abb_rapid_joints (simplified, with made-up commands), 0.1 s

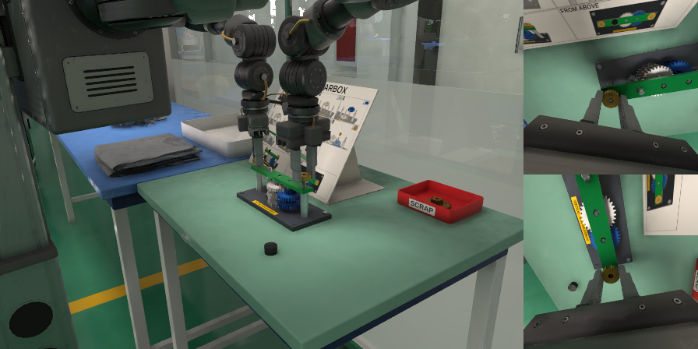R joints 95 18 -116 114 -66 -5 -81, 439 -138 911, 0 0 -100, 100 -9 0, 28. L joints 91 6 -111 101 -70 -4 156, 454 50 902, 1 0 -100, -48 -88 0, 28. Torso joints 792. Base. Camera -143 -775 1220, 56 76 -33, 80 -60 -5
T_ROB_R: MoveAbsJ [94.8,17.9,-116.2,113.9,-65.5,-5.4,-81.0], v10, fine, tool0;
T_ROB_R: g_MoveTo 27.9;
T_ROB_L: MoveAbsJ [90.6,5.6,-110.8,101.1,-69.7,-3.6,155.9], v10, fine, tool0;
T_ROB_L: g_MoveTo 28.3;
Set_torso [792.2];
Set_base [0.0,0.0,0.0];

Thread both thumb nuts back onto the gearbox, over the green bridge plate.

T_ROB_R: MoveAbsJ [94.9,18.0,-116.1,114.1,-65.5,-5.5,-81.0], v10, fine, tool0;
T_ROB_R: g_MoveTo 0.2;
T_ROB_L: MoveAbsJ [90.2,5.6,-110.8,101.7,-69.5,-4.1,156.3], v30, fine, tool0;
T_ROB_L: g_MoveTo 0.0;
Set_base [0.1,0.0,0.0];
